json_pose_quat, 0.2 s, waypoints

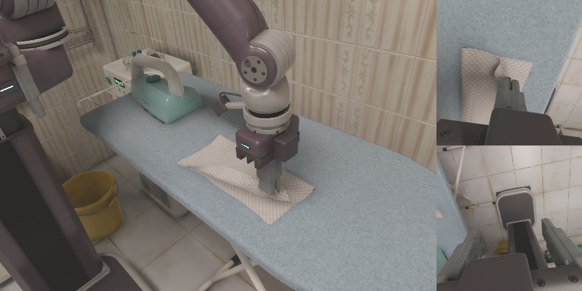R 347 26 1134, 0 0 -100, 0 -100 0, 94. L 541 327 931, 0 0 -100, -2 -100 0, 2. Camera 830 1 1336, -64 50 -59, 68 73 -11
{"right": {"position": [0.347, 0.026, 1.134], "rotation": [0.001, 1.000, 0.000, 0.001], "gripper": 0.094}, "left": {"position": [0.541, 0.327, 0.931], "rotation": [0.001, 1.000, -0.010, 0.000], "gripper": 0.002}}

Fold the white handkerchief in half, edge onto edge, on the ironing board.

{"right": {"position": [0.347, 0.027, 1.134], "rotation": [0.001, 1.000, 0.000, 0.000]}, "left": {"position": [0.542, 0.326, 0.931], "gripper": 0.005}}
